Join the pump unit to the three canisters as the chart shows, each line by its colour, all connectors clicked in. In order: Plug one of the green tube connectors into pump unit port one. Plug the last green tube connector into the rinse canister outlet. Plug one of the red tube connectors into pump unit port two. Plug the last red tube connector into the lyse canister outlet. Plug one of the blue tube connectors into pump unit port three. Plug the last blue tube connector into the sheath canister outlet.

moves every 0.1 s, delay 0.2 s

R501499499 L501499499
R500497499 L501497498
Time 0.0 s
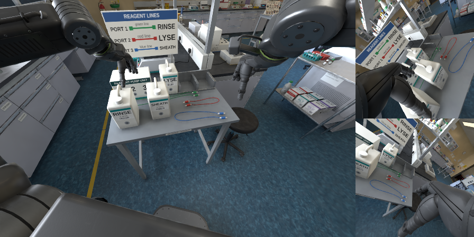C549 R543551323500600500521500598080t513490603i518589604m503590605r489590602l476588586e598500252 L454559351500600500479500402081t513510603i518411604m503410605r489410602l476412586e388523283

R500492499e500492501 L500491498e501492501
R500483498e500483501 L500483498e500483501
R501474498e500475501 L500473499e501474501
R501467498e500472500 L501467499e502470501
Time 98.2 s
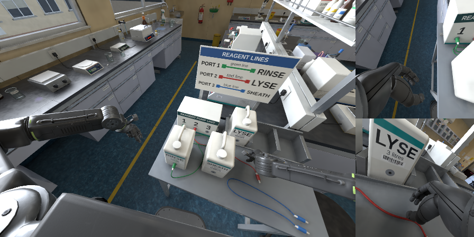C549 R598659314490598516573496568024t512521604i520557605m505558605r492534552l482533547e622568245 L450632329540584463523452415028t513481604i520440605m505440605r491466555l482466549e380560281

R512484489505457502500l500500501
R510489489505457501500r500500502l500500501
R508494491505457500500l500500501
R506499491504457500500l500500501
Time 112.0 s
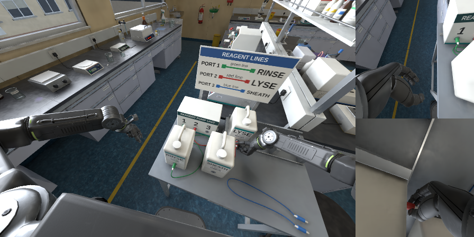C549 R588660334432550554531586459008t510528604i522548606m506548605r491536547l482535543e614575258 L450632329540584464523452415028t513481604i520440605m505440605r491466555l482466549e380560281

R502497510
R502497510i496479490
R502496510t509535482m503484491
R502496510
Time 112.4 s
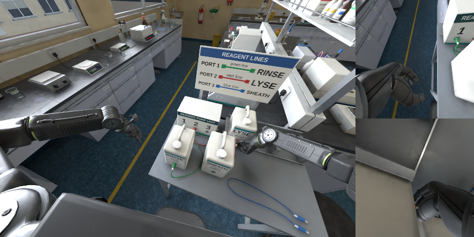C549 R589660337432550553531586458007t508529604i521548606m501548605r491536547l482535543e613575260 L450632330540584464523452415028t513481604i520440605m505440605r491466555l482466549e380560281

R502496510
R501496509
hold
hold
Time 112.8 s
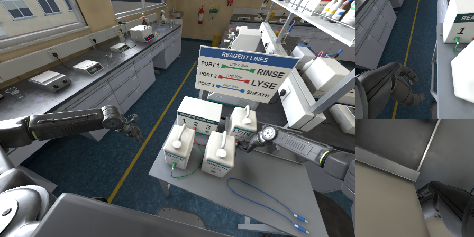C549 R589659338432550553531585458006t508530604i520550607m503550606r491536547l482535543e612576262 L450632330540584464523452415028t513481604i520440605m505440605r491466555l482466549e381560282

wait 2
R500498503t508529485i495477491m501482491
R499499499t508527487i496479491m501484492
R499500497t507525488i496479492
R499501496t506524489i495481492m501485493e503497498
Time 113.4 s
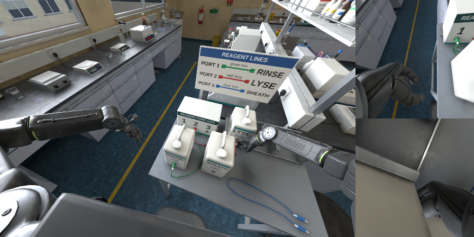C549 R589659339432551553531585458006t508531604i521550607m503550606r491536547l482535543e612576262 L450632330540584464523452415028t513481604i520440605m505440605r491466555l482466549e381560282

R498501496m501486493
Rt506524490i500482493m500488494
R500499498t504524490i493485494
Rt504525490i492484494m498488494
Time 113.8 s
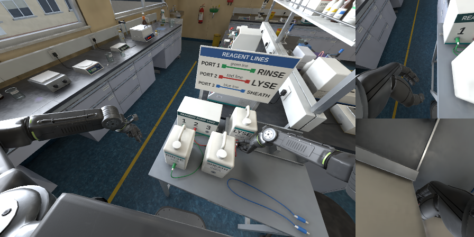C549 R588660337432550554530586458006t511529604i524548607m506549605r491536547l482535543e613575260 L450632329540584463523452415028t513481604i520440605m505440605r491466555l482466549e380560281

hold
Ri496482493
Rt504522491i496485494m500490495 L507496498501501501500
R500499499t503510496i498497498m501499498r500499503l500500501 L520491497502502503500
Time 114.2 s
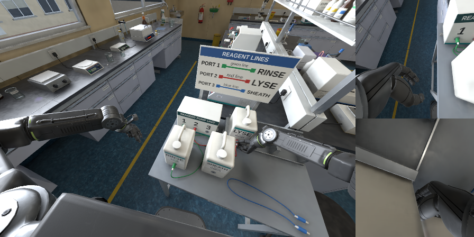C549 R589659336432550554530586459007t510529605i522549607m504548605r491536547l482535543e613574259 L450632329540584463523452415028t513481604i520440605m505440605r491466555l482466549e380559280

Rt502496500i500506499m501509500r500498507l500499503 L537485496504504507500
R501500499t502490500i500511499m501512500r500498505l501498504 L552478493506505510500
R502500499t502489500i500512499m501512500l500499503 L560474489508506513500e538501550
R503499499i499508499m500506500r500500502 L560472485510505515500e549490556
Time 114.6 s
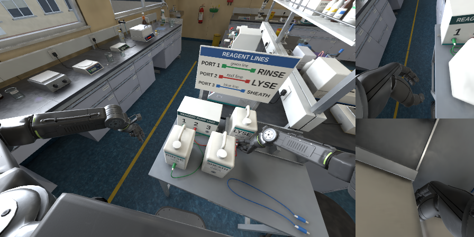C549 R589659337432550554531586459010t511528604i521551607m505550605r491535550l481535544e613574260 L455630329537586464522454414028t513481604i520440605m505440605r491466555l482466549e382560284

R503496496t500497500i499502499l500500501 L556473481510505516500e558474558
R505492491i499499500m500499500l500500502 L550474478510504516500
R507487486t500501500r500500502 L543474477509505514500e571436546
R509484483500499500500 L538474475507506509500e566434532
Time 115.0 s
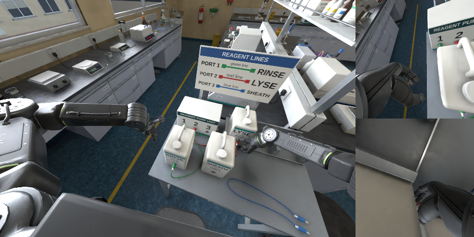C549 R589659336432550554531586459030t513518604i520561605m505561605r491534554l481534547e613574259 L473622325521594471523467409028t513481604i520440605m505440605r491466555l482466549e396558301

R511480480499497499500l501500501 L532473474503510502500e546440515
R513476477499494498500 L527472470499514492500e520454499
R514469472499489495500 L520473468497516486500e495472491
R515461467499483491500l500499501 L513475468497516483500e480488487
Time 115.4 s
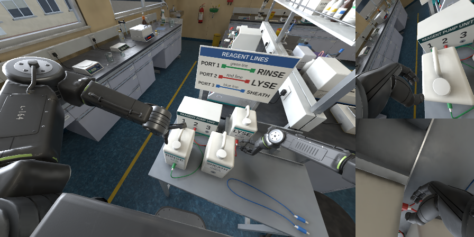C549 R592655332432550553531586459029t513519604i520560606m505560605r491534556l481534549e617571254 L486614317508597479520478405028t513481604i520440605m505440605r491466555l482466549e417539313

R512454465500475487500 L508481475498513485500e477499489
R507450465502468484500 L504489485e484502493
R499450468505464483500 L502495493
R492451472508462484500
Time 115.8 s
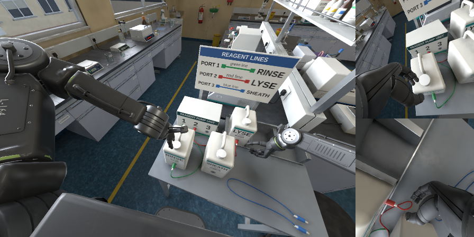C549 R597644322429557542545582464028t513519604i520560606m505560605r491534556l482533550e622563245 L493606308519595475500474403028t513481604i520440605m505440605r491466555l482466549e414532310

R487454476510461485500
R482456479511460486500
R479457481512459487500
R477458482513459488500
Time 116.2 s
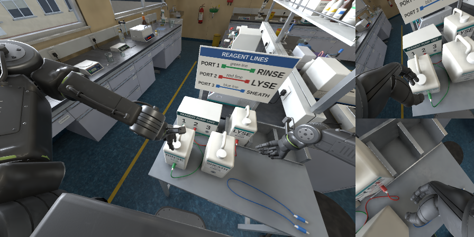C549 R596629311429568517568573494028t513519604i520560606m505560605r491534556l482533550e625556235 L494604306522594473496473404028t513481604i520440605m505440605r491466555l482466549e413532309

R477460483513460490500
R477462484512462491500
R479466485510466492500
R482471487509471494500
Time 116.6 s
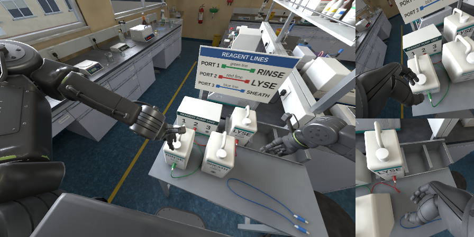C549 R589615305437577496571560536028t513519604i520560606m505560605r491534556l482533550e627553228 L494604306522594473496473404028t513481604i520440605m505440605r491466555l482466549e413532309

R486479491506479496500
hold
R496495497501494500500
hold
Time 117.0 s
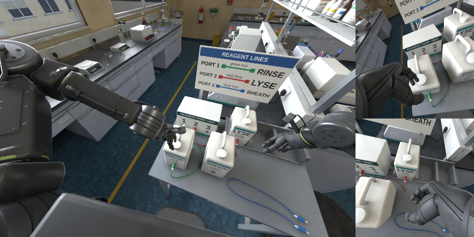C549 R584606301447583485558549565028t513519604i520560606m505560605r491534556l482533550e627552223 L494604306522594473496473404028t513481604i520440605m505440605r491466555l482466549e413532309

hold
R499499499
hold
hold
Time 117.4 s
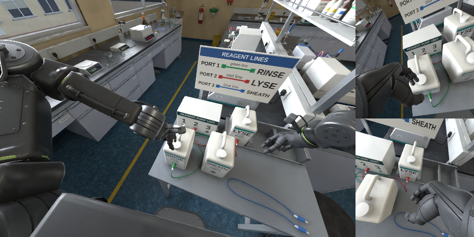C549 R583605300448584482555548568028t513519604i520560606m505560605r491534556l482533550e627552223 L494604306522594473496473404028t513481604i520440605m505440605r491466555l482466549e413532309

hold
R498499500
hold
hold
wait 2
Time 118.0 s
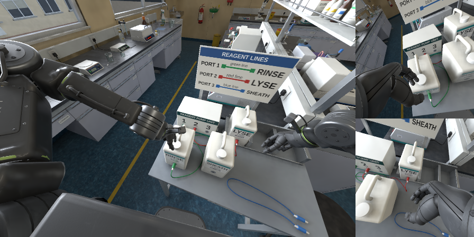C549 R583605300448584482555548568028t513519604i520560606m505560605r491534556l482533550e627552223 L494604306522594473496473404028t513481604i520440605m505440605r491466555l482466549e413532309

B500495499
B499486496
B497475494
B496465491
B495456489
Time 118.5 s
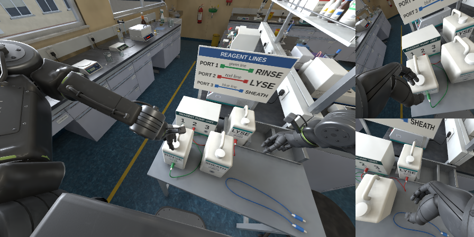C549 R583604300448584482555548568028t513519604i520560606m505560605r491534556l482533550e628552223 L494605306522594473496473404028t513481604i520440605m505440605r491466555l482466549e413532309

B495449487
B494444486
B494440485
B493438485
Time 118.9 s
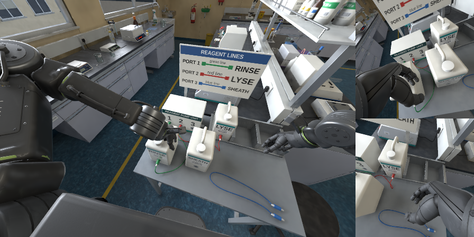C549 R583605300448584482555548568028t513519604i520560606m505560605r491534556l482533550e624552225 L494604306522594473496473404028t513481604i520440605m505440605r491466555l482466549e410532310

B494439485
B494441485
B494445486
L497500500 B494451487
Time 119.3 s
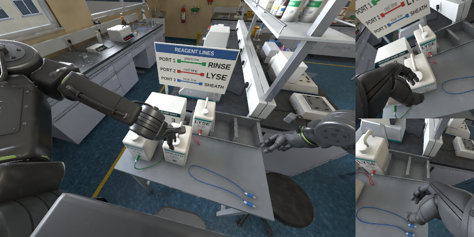C549 R583605300448584482555548568028t513519604i520560606m505560605r491534556l482533550e624552225 L493604306522594473496473404028t513481604i520440605m505440605r491466555l482466549e409532310

B496459489
B497468492
B498478495
B499488497
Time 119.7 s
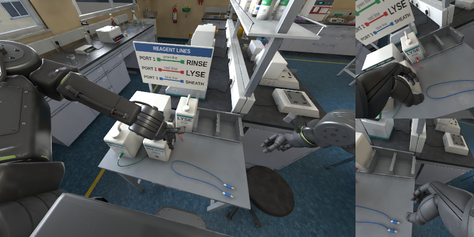C549 R582605301448583483555549568028t513519604i520560606m505560605r491534556l482533550e624552225 L493604307521594473496474404028t513481604i520440605m505440605r491466555l482466549e409532310

hold
hold
hold
hold
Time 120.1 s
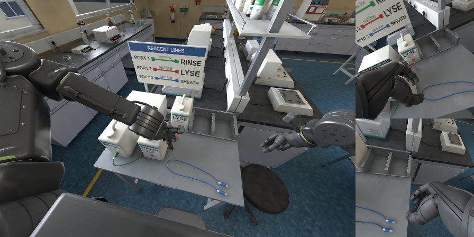C549 R582605301448584482555548568028t513519604i520560606m505560605r491534556l482533550e626552224 L493605307522594473496473404028t513481604i520440605m505440605r491466555l482466549e411532309

hold
L512511501498504501500
L523523503496509501500
L537539503495514500500
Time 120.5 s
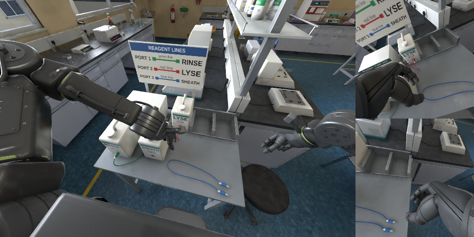C549 R583605300448584482555548568028t513519604i520560606m505560605r491534556l482533550e627552223 L494605306522594473496473404028t513481604i520440605m505440605r491466555l482466549e413532309

L546549499497518499500e551531525
L552557491500520497500e556539524
L553561482504520495500e559548519
Re500499500 L553561473508519493500e558556513
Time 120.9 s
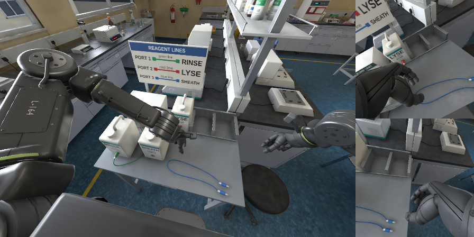C549 R583605300448584482555548568028t513519604i520560606m505560605r491534556l482533550e627552223 L506617307516593466481469407028t513481604i520440605m505440605r491466555l482466549e424538315

L552560466510518492500e557561506
L551558461512516492500e556569497
L551556458514513493500e551582486
L550552455516510496500e551584476
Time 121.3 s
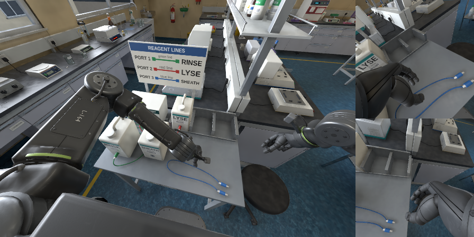C549 R583604300448584483555548568028t513519604i520560606m505560605r491534556l482533550e627552223 L523637299514594469460477411028t513481604i520440605m505440605r491466555l482466549e443554320

L548547454517507498500e555573469
L542539458516504499500e553557466
L535530465513502500500e541548465
L522518477509501500500e524534474
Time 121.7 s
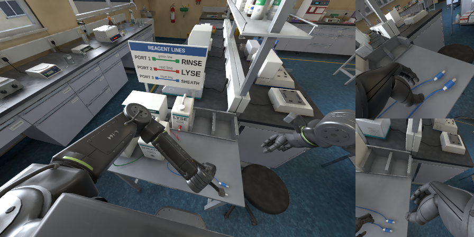C549 R583604300448584482555548568028t513519604i520560606m505560605r491534556l482533550e627552223 L539654286515598484449493414028t513481604i520440605m505440605r491466555l482466549e461579315

hold
L502503496
hold
hold
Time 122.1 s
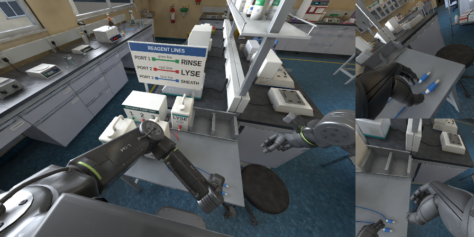C549 R582605300448584482555548568028t513519604i520560606m505560605r491534556l482533550e626552224 L546661279514599493448501415028t513481604i520440605m505440605r491466555l482466549e470591306

hold
L503503496
L506507494e503512491
L509512492500499500500e502520485
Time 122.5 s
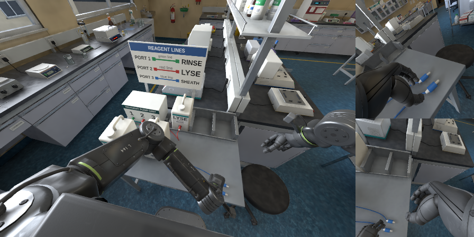C549 R582605300448584482555548568028t513519604i520560606m505560605r491534556l482533550e626552224 L546661279515599493448502415028t513481604i520440605m505440605r491466555l482466549e471592305

L510515492e500525481
L508517493e499524481
L505516495e498520484
L502513497e496516488
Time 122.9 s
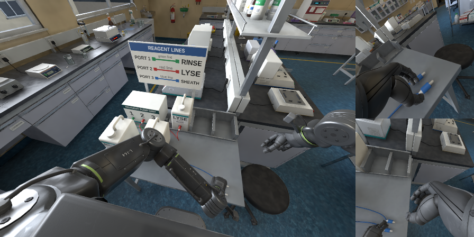C549 R582605300448584482555548568028t513519604i520560606m505560605r491534556l482533550e626552224 L550665277514599493448502414028t513481604i520440605m505440605r491466555l482466549e472597302

L500510498e495513491
hold
hold
Lm500497501
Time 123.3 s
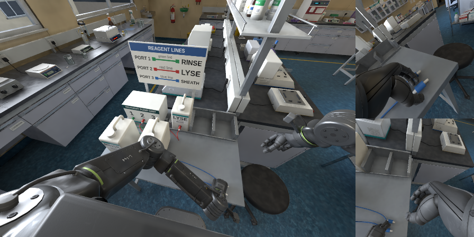C549 R582605300448584482555548568028t513519604i520560606m505560605r491534556l482533550e627552224 L551669276515599494448502414027t513481604i520440605m505442605r491466555l482466549e471603297

hold
hold
hold
hold
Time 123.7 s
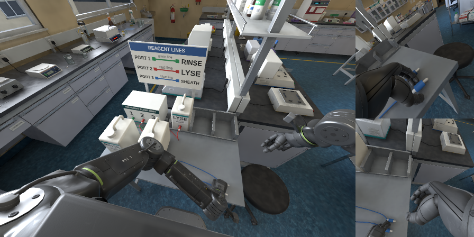C549 R582605301448584482555549568028t513519604i520560606m505560605r491534556l482533550e626552224 L551669276514599493448502414027t513481604i520440605m505442605r491466555l482466549e470604296

Lt500496500i500505500m500503501l501501501
hold
Li500505500m500504500
Lt500497500i500505500m500505500
